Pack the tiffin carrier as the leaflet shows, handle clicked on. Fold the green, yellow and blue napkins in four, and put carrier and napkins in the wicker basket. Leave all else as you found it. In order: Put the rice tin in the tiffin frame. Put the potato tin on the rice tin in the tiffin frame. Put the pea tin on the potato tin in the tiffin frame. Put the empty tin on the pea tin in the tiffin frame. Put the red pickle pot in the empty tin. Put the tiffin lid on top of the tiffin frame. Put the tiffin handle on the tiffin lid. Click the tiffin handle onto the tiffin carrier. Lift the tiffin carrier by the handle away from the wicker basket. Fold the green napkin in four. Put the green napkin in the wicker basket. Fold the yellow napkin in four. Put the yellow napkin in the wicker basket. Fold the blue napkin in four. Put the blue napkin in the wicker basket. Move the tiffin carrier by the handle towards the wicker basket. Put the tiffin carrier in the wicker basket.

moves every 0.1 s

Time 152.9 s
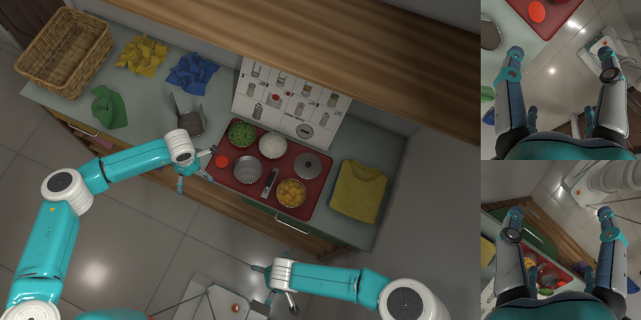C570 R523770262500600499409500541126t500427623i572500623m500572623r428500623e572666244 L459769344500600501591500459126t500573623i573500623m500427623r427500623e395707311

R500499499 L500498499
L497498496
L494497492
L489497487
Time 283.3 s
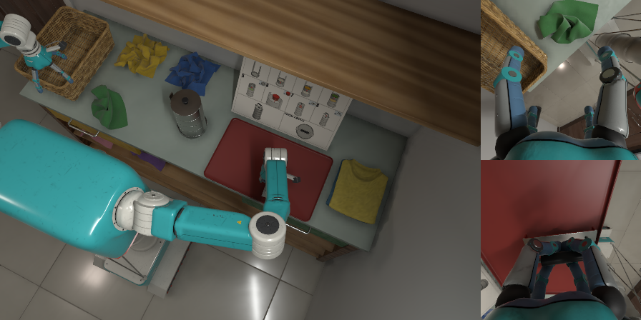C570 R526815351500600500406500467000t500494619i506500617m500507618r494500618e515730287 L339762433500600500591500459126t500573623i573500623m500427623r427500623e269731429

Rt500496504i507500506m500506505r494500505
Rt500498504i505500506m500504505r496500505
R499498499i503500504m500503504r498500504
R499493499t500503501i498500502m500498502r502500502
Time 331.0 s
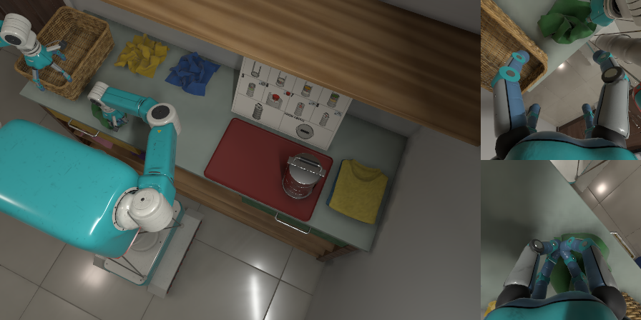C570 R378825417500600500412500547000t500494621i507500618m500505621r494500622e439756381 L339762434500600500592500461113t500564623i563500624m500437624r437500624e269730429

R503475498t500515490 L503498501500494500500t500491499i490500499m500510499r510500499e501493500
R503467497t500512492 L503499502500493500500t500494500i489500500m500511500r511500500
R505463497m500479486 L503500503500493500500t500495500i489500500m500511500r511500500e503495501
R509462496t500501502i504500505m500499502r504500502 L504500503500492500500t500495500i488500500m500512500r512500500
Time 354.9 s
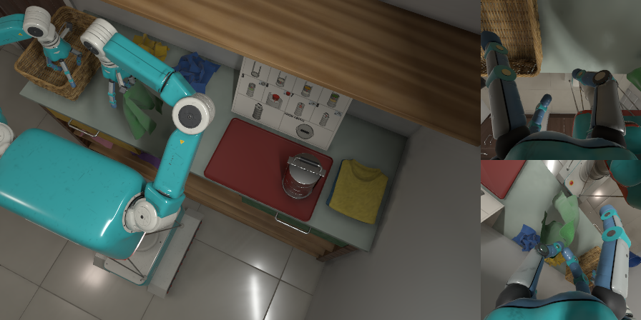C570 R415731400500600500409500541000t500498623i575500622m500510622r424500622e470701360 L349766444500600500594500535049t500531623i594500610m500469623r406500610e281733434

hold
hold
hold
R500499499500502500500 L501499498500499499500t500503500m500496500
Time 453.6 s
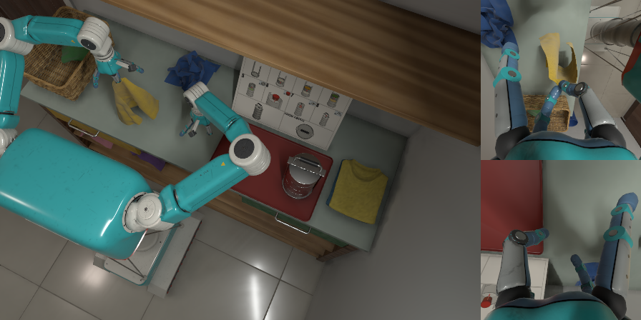C570 R466799398500600500457500590052t500467623i592500612m500533623r404500609e505726340 L399753421500600500535500406000t500505623i579500621m500492623r425500622e330716433

hold
hold
hold
hold
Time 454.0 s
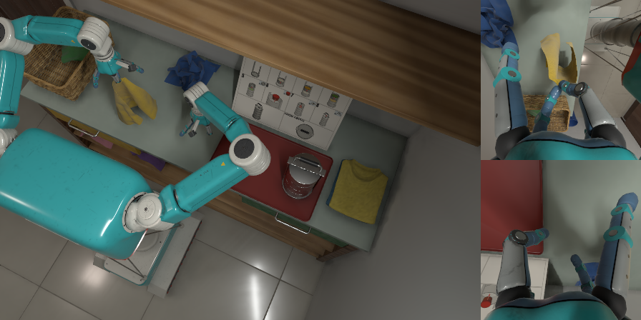C570 R466799398500600500457500590052t500467623i592500612m500533623r404500609e505726340 L399753421500600500535500406000t500505623i579500621m500492623r425500622e330716433

hold
hold
hold
hold
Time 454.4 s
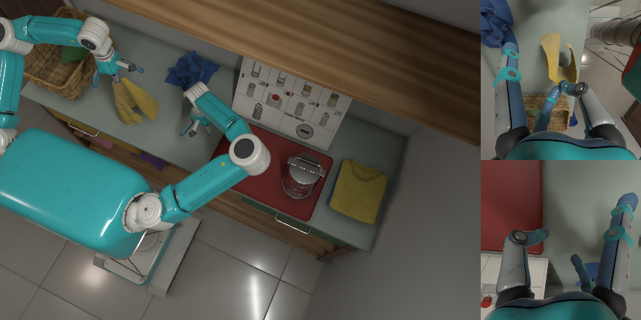C570 R466799398500600500457500590052t500467623i592500612m500533623r404500609e505726340 L399753421500600500535500406000t500505623i579500621m500492623r425500622e330716433

hold
hold
hold
hold
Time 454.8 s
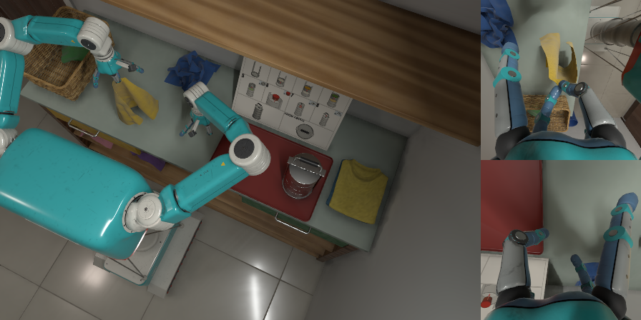C570 R466799398500600500457500590052t500467623i592500612m500533623r404500609e505726340 L399753421500600500535500406000t500505623i579500621m500492623r425500622e330716433

hold
hold
hold
hold
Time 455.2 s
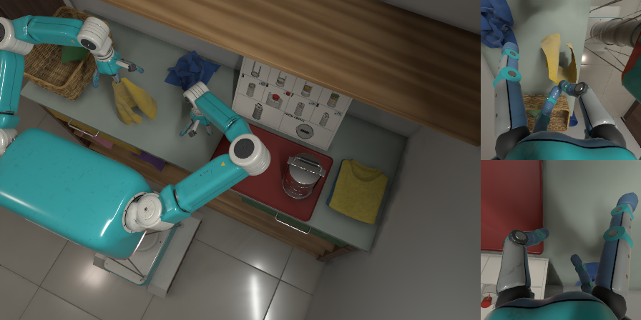C570 R466799398500600500457500590052t500467623i592500612m500533623r404500609e505726340 L399753421500600500535500406000t500505623i579500621m500492623r425500622e330716433

hold
hold
hold
hold
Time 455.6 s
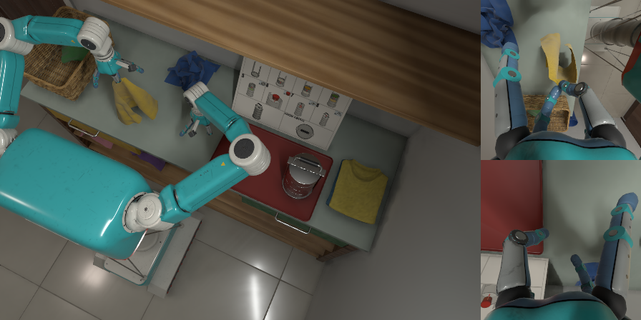C570 R466799398500600500457500590052t500467623i592500612m500533623r404500609e505726340 L399753421500600500535500406000t500505623i579500621m500492623r425500622e330716433

hold
hold
hold
hold
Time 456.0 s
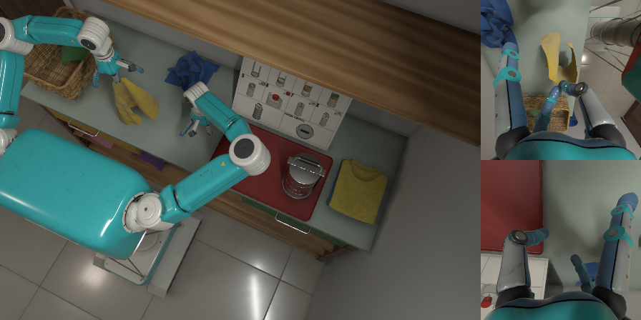C570 R466799398500600500457500590052t500467623i592500612m500533623r404500609e505726340 L399753421500600500535500406000t500505623i579500621m500492623r425500622e330716433

hold
hold
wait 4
R499499499500501501500t500503500m500498500 L500498499500502500500
R498499500500502502500t500505500m500495500 L499497499500503500500
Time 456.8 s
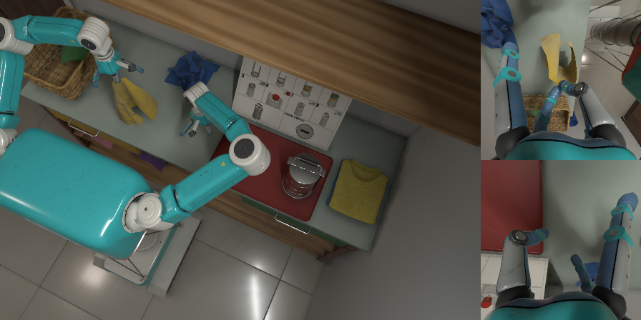C570 R466799398500600500457500590051t500468623i592500612m500533623r404500609e506726340 L399753421500600500534500406000t500505623i579500621m500492623r425500622e330716433

R497498500500503503500t500505500 L499497500500505500500
R496498499500504504500t500505500m500496500 L499496500500507500500
R496498499499505505500t500505500m500495500 L499496500500509500500
R495497500499506506500 L499495500500510500500e498496498
